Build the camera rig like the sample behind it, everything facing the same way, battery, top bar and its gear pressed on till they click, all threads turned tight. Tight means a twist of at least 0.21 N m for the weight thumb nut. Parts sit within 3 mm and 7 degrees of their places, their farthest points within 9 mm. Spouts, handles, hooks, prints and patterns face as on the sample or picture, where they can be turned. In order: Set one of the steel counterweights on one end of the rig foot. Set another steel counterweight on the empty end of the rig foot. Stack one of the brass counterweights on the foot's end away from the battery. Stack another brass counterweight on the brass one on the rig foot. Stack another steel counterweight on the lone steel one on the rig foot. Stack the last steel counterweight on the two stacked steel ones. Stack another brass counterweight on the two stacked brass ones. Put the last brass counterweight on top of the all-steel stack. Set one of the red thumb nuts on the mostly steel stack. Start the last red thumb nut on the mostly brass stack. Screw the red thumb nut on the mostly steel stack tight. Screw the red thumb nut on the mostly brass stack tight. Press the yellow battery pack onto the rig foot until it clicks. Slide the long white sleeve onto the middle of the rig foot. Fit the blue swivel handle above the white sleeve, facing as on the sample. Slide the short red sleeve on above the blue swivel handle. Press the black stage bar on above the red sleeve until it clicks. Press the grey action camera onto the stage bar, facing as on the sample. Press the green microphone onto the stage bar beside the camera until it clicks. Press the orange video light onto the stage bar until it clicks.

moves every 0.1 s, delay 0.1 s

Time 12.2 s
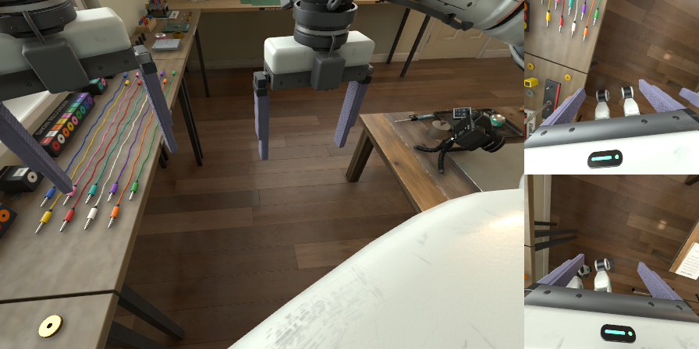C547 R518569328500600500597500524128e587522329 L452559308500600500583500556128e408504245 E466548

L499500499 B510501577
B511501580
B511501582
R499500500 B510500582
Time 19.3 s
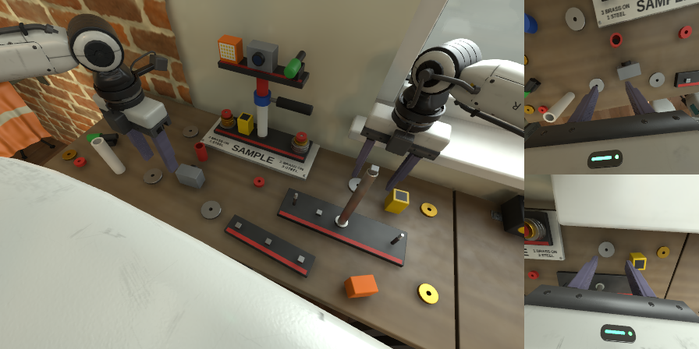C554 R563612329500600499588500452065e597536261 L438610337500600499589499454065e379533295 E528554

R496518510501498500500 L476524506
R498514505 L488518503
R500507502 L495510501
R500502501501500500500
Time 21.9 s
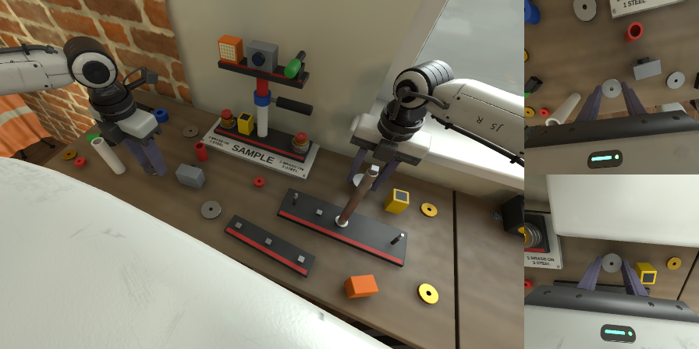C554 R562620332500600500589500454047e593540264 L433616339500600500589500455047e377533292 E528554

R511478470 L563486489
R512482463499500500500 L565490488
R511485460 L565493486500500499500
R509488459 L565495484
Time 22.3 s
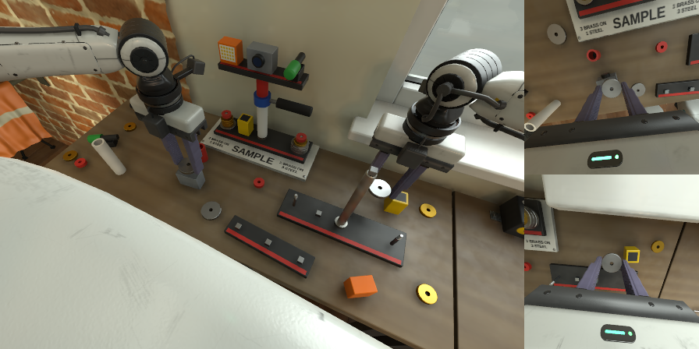C554 R566611321500600501589500454047e605535255 L458609335499600500589501455047e391533310 E528554

R507494460e514497485 L564498482e556483535
R505499464e518495476 L564499482e560480530
R504504471 L564500483
R503507478 L562503482
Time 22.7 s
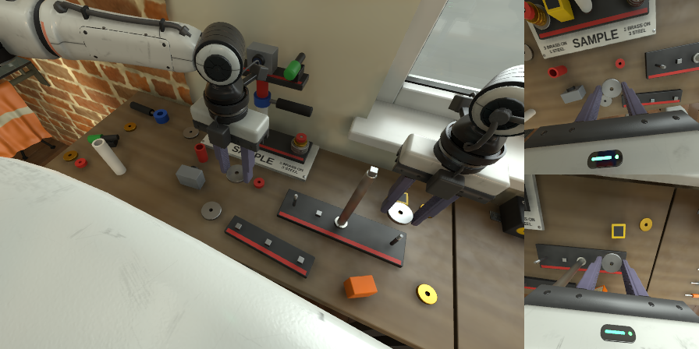C554 R569607302500600500589500454047e616532243 L490606327499600500589501455047e416528326 E528554

R501508487 L555504484
R500509493 L546505486
R500505497 L533507491
L520508494e521501500
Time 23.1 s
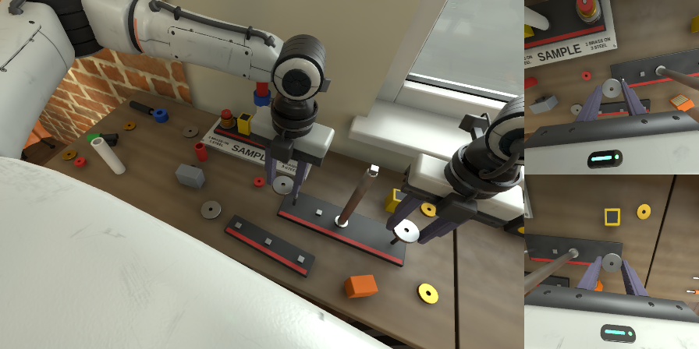C554 R570610295500600500589500454047e618533238 L514608320499600500589501455047e441529332 E528554

R500500500 L509504497e508499500
hold
L500500501
hold
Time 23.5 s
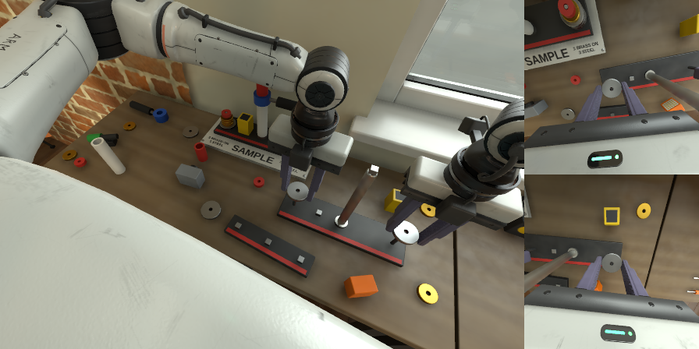C554 R570610295500600500589500454047e619533238 L520610318500600500589500455047e447529332 E528554

hold
R500500499 L499500500
R500501499
L499501500
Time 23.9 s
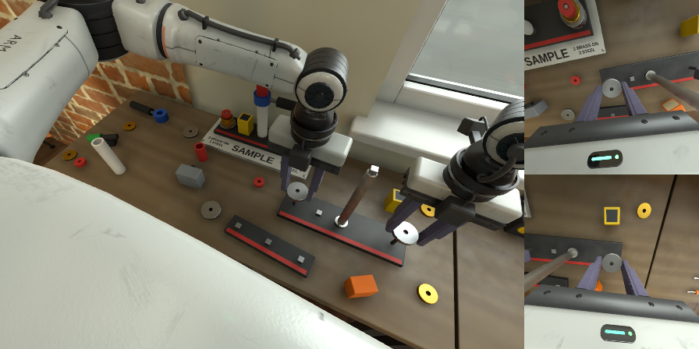C554 R570610295500600500589500454047e619533238 L519610318500600500589500455047e447530332 E528554

R500502500 L499503500
R500505500 L500505500
R500507500 L500506500
R500507500 L500507500
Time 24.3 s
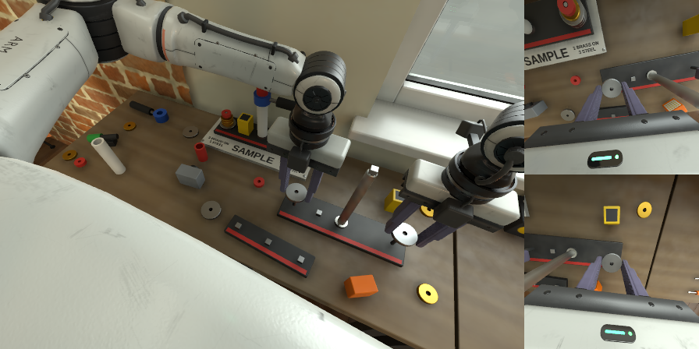C554 R570612295500600500589500454047e619534238 L519612319500600500589500455047e447530332 E528554

R500507500 L500508500
R500504500
hold
hold
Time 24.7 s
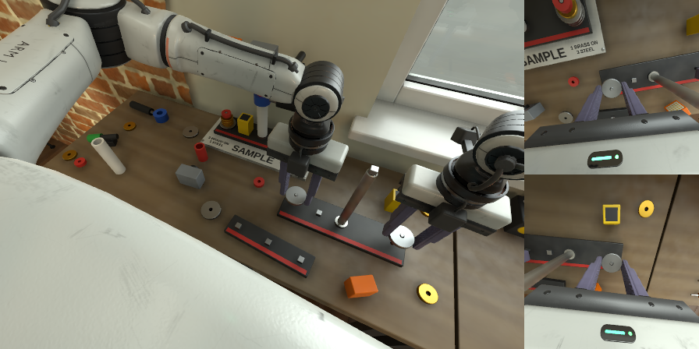C554 R570615295500600500589500454047e618535238 L519615318500600500589500455047e447532332 E528554

R500504500 L500504500
R500509500 L500509500
R500512500 L500512500
R500517500 L500514500
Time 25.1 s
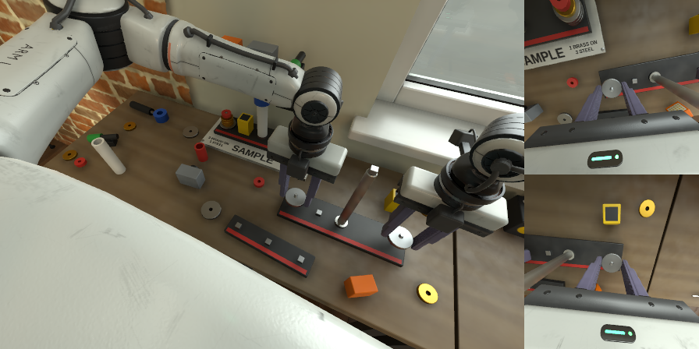C554 R571616295500600500589500454047e619536239 L519617319500600500589500455047e447533332 E528554

R500522500500500500500 L500514501
R500517500 L500512501
R500507500 L500507500
R500504500500500500513 L500504500501501500513
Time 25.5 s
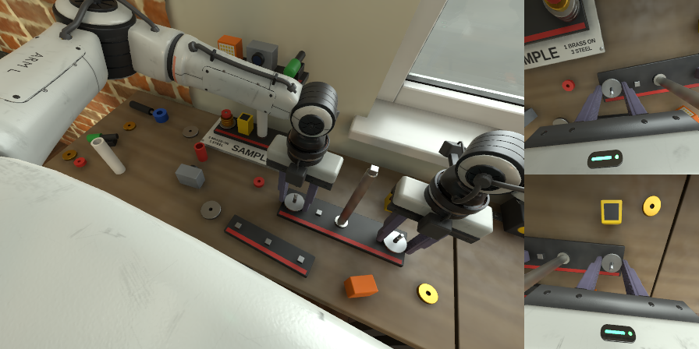C554 R571623295500600500589500454047e618539239 L519623318500600500589500455047e448536332 E528554

R500502500 L500502500
L500501500500500500500
hold
L500500500
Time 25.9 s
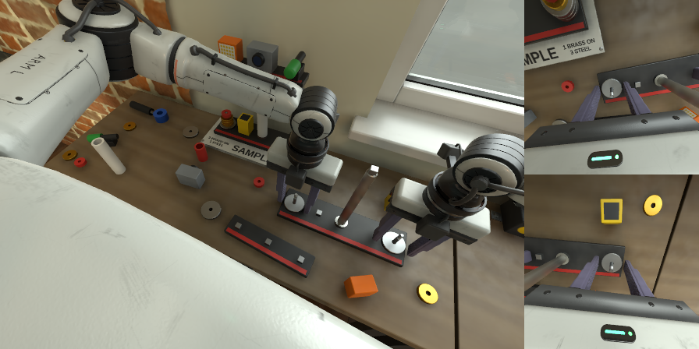C554 R571624295500600500589500454060e618540239 L519624319500600500589500454061e448537332 E528554

hold
R500499500 L500498500
R500495500 L500490500
R501490500 L499481500
R503487502 L497472502e494484501
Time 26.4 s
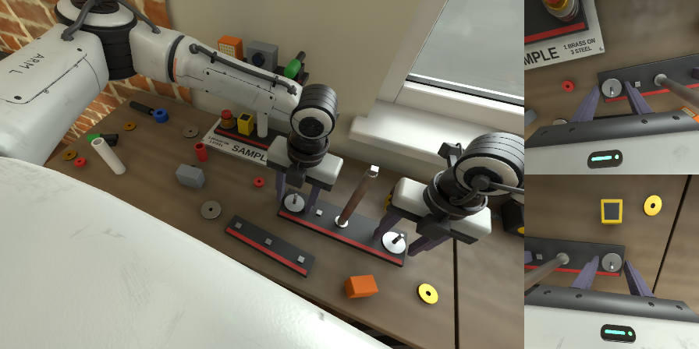C554 R570623295500600500589500454060e618539239 L519623318500600500589500454060e448536332 E528554

R506485505e500496500 L491468505500500500493e488481500
R513484511e499492501 L477473512e475484498
R519485516500500500493 L464482520
R526485521 L452490526
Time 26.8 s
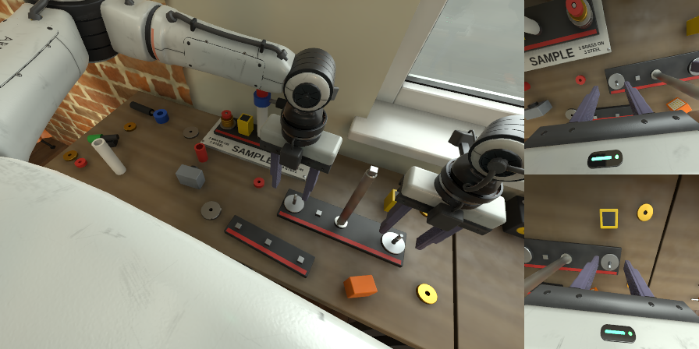C554 R572618296500600500589500454060e618537239 L516611320500600501589500454060e441529332 E528554

R531487523 L445497529
R533492523 L443501531
R533498522 L443503531
R530506520 L443503531
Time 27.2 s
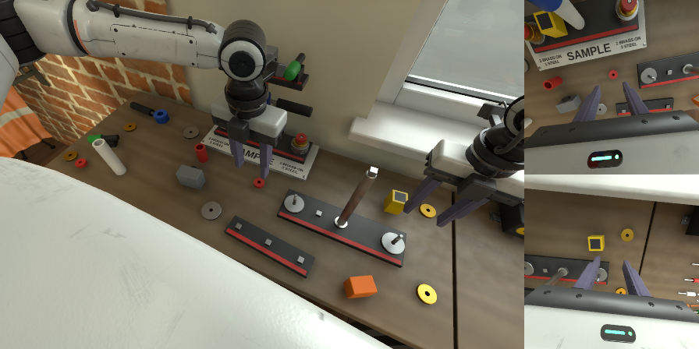C554 R586612307499600500589500454053e618535239 L491608334501600500589499454053e417530327 E528554

R525512517 L444504532e461500477
R519516513 L444505532
R512517510 L444504532
R507514506 L444505532
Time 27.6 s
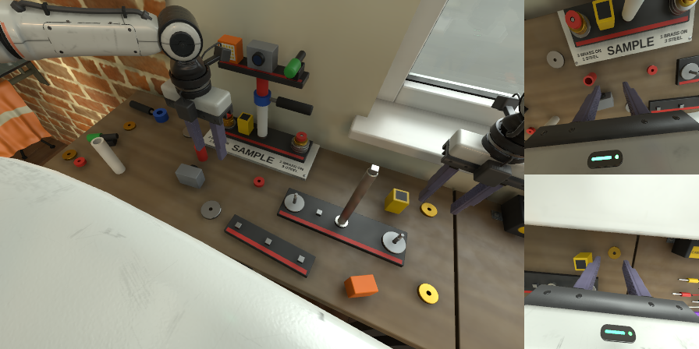C554 R597615314499600499589500454053e616537243 L466608347501600500589499454053e398530316 E528554

R503511502 L444506533
R501506501 L445507533
L445507533
L445507533e494500495
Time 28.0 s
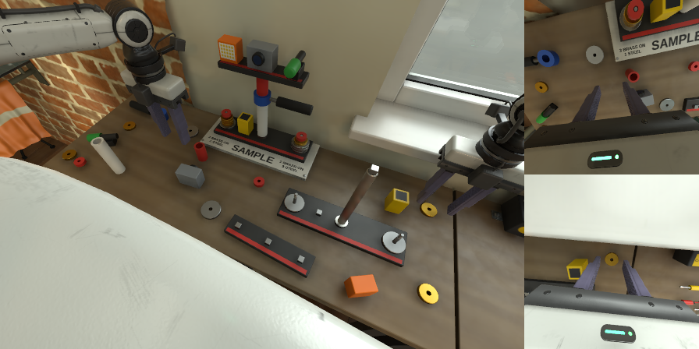C554 R599620316500600500589500454053e615539244 L441611361501600500589499454053e389532308 E528554

L445508533e499499500
L446509533e503501504
L448510532e508502509
L454510528
